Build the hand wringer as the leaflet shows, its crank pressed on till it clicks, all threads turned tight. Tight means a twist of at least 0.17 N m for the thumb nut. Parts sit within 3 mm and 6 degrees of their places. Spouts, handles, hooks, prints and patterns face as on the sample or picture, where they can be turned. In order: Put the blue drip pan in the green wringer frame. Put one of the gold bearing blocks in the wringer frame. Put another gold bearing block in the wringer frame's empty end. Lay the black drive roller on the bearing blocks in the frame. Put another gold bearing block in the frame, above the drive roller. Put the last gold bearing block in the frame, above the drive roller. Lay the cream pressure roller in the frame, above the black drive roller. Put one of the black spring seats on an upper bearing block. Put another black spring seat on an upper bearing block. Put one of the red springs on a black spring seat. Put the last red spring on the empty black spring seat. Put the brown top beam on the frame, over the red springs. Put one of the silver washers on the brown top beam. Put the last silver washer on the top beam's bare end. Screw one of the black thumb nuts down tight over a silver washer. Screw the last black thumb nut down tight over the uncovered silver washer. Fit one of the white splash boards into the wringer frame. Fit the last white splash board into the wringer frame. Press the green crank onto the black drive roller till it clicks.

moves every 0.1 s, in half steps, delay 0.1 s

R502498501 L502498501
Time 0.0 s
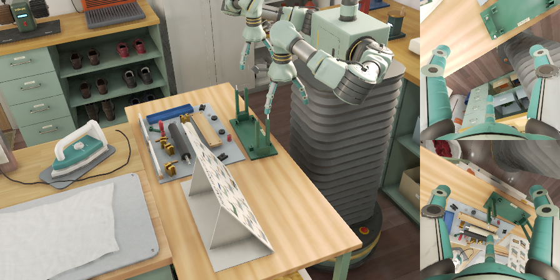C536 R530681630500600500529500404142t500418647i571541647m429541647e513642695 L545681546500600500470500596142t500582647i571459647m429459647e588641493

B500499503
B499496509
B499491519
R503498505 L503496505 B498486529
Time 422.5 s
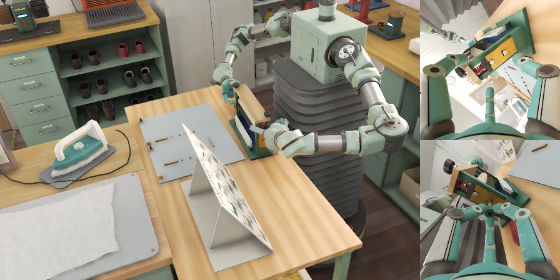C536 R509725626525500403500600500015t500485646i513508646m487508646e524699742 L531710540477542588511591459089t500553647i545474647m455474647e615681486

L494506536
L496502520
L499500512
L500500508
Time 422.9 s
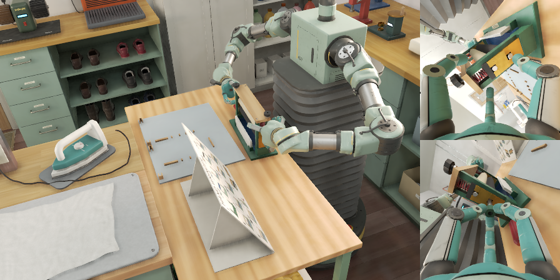C536 R509725626525500403500600500015t500485646i513508646m487508646e524699742 L530712546477542588511591459089t500553647i545474647m455474647e613682486

hold
hold
hold
hold
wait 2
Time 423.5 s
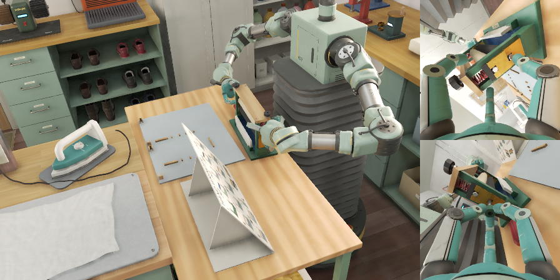C536 R509725626525500403500600500015t500485646i513508646m487508646e524699742 L530712547477542588511591459089t500553647i545474647m455474647e613683486

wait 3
L501498502
R501496502 L501496504
Rm512492493
hold
hold
R505498495497498497500 L502498499
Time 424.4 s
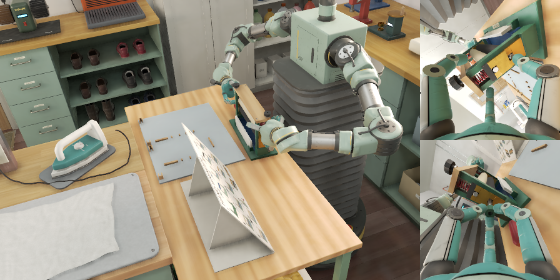C536 R509725626525500403500600500015t500485646i513508646m486507646e524699742 L529712547478542588511591459089t500553647i545474647m455474647e613683486

R507498490496496493500 L501498496
R509500484t500509496i488493493m514493492
R509500484497498495500i487493493 L502498501
R506498485498500499500m514492492 L501498504
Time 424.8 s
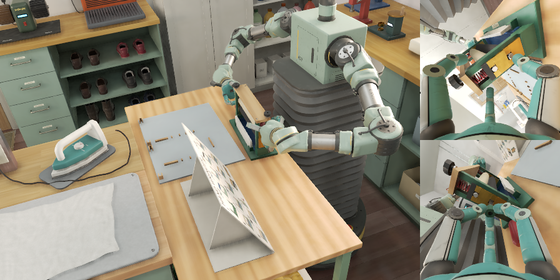C536 R510725624526497404503600498014t500485646i513508646m487507646e523701740 L529712547477542588511591459089t500553647i545474647m455474647e613683486

R506498487m514492492
Rt500510496 L500498506
Rt500510495i486492492m515492491
hold
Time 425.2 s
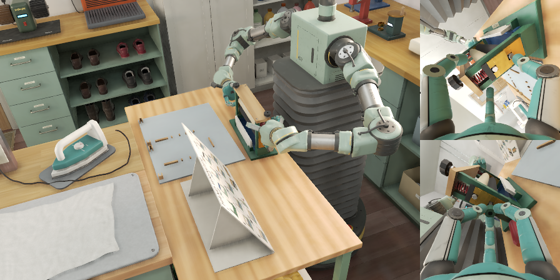C536 R511725622526496404503600497014t500485646i513508646m487507646e523703739 L529712547478542588511591459089t500553647i545474647m455474647e612683486

Ri485492492
Rt500511495m516491491
hold
Ri484492491m516491490
R502496501t500515493i480489488m520488487
R503496497t500524485i469483476m531482475
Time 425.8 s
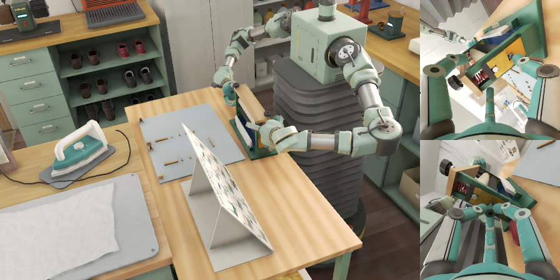C536 R511725622526496404503600497014t500485646i513508646m487507646e523702739 L529712548478542588511591459089t500553647i545474647m455474647e612683486

R504498493t500529480i464479467m537479466
R505498489t500529480 L503496505
R506498487i464479467m537479466 L502496509
R506496487 L501498513
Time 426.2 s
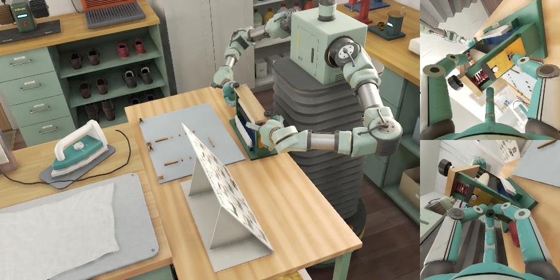C536 R511725621526497404503600497012t500487645i512508646m487505646e522703738 L529712548478542588511591459089t500553647i545474647m455474647e612683486

R508498488m538482467 L499498512
R508498488i467477468m539484466 L499498512
R508498486 L500498515
Ri468475469m540485466 Lt500497500
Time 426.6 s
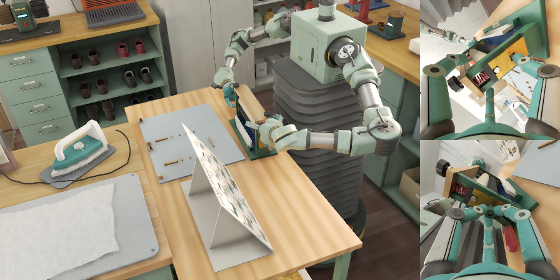C536 R511725620526497404503600497012t500487645i510510645m486504645e522704738 L529712549477543587511590458090t500555647i545474647m455474647e612683486

R508498488 L501500513
Lt500495500
Rt499528481m540486467
Lt500495500
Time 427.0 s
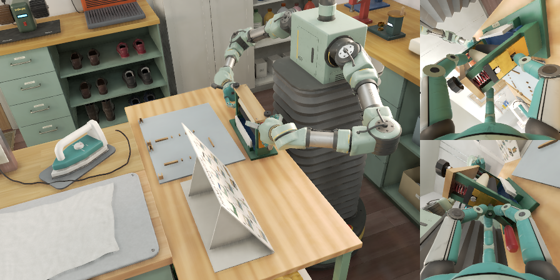C536 R511725620526497404503600497012t500487645i510509645m486504645e522704738 L529712549477544587511590457090t500555646i545474647m455474647e612683486

Rt499528481i469475470m540487467 Lt500494501
hold
Lt500494501
R505498491t499528481i469474470m541488467 L503498505t500493501
R504498495 L504498499
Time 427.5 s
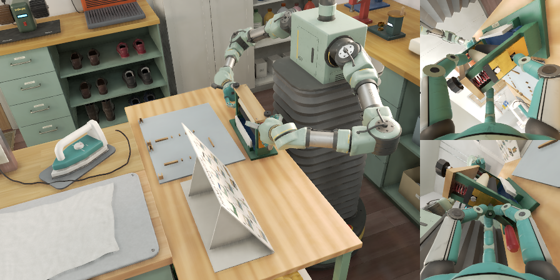C536 R511725620526497404503600497012t500487645i511509645m486504645e522704738 L529712549477544587511590457090t500554646i545474647m455474647e612683486

R503498497 L507498491t500493501
R502498499 L508498488
L506498487t500495500
R502498499t499528481i465477468
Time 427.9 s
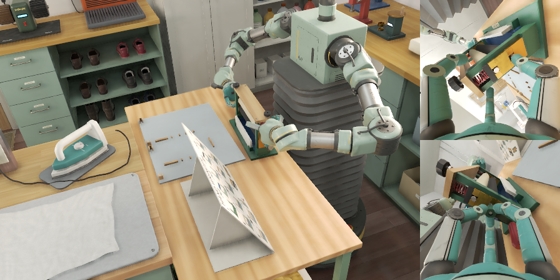C536 R511725620526496404504600497012t500487645i515506646m490508645e522704738 L529712548478543588511590459087t500549647i545474647m455474647e612683486

Rt499528481i462480468m535482469 Lt500502499
Rt499524483i460496472m522472474 L502498501t500504499
Rt500519487i470504482m511469480 Lt500505500
Rt500505499i478504488m502478492 Lt500503500
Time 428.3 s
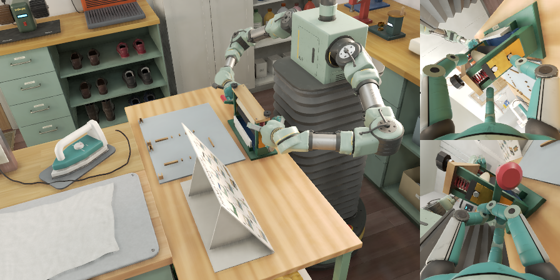C536 R512725619526496404504600497015t500508632i500484632m519509629e522704738 L530712546477542588511591459087t500550646i545474647m455474647e613683486

Rt500505498
Rt500482514i505520512m475494517
Rt500487512i500518507m476493515 L502498501
Rt500489510i496516504m480491512
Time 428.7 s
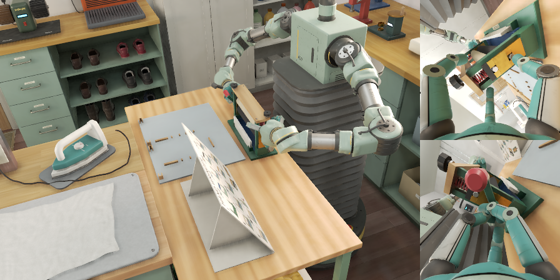C536 R512724621526496404503600497014t500509636i506485640m518510634e523703738 L530712547478542588511591459089t500552647i545474647m455474647e613683486

Rt500490508i496517504m480493511
Ri497517505m479494511
Rt500489507
R503498497
hold
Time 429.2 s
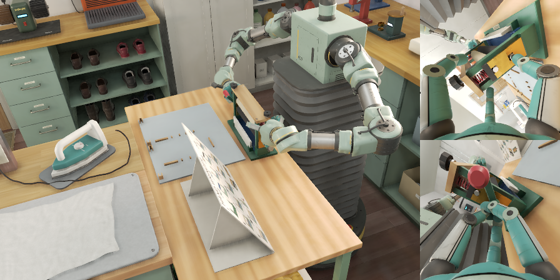C536 R511725621526496404503600497011t500506640i507485642m515508636e523703739 L529712547478542588511591459089t500552647i545474647m455474647e612683486

hold
hold
hold
R499498502t500490506i498515504m481498510
R497498512t500485506i502517504m477500510
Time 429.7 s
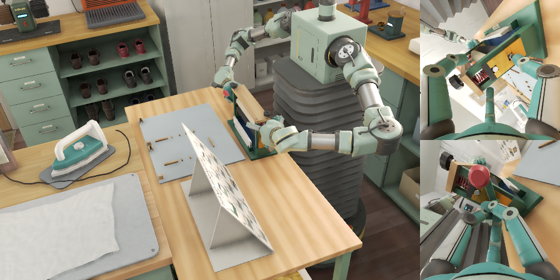C536 R512724621526496404503600497010t500505641i508486643m515508637e523703739 L529712547477542588511591459089t500552647i545474647m455474647e612683486

R491498524t500477506i510521504m470504510
R486500534501500502500t500475504i513522503m468508509
R479504544503498503500t500481502i511522502m473508507
R477500543503498503500t500489501i508514501m486503502
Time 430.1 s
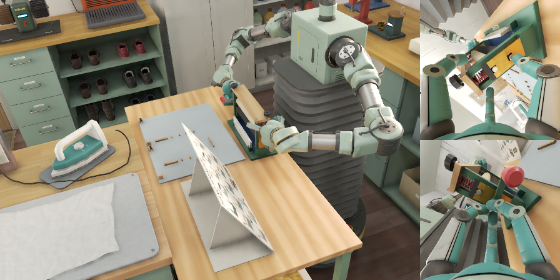C536 R510724625527497404503600497019t500482647i517504646m488511646e524701741 L529712547477542588511591459089t500552647i545474647m455474647e613683486

R479498538503498503500t500494500i503506500
R483498531t500497499
R486498521501498502500i499500500
R489498516
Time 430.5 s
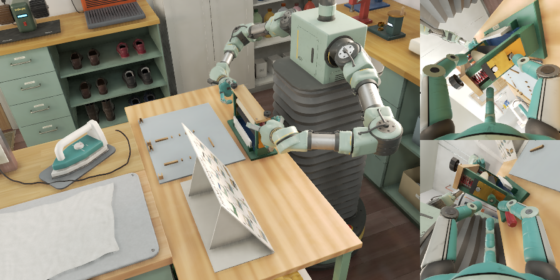C536 R506725631528499404501600499035t500475647i522513647m478512647e525698743 L529712547478542588511591459089t500552647i545474647m455474647e613683486

R493498509
R496498505502500501500
hold
R501498502
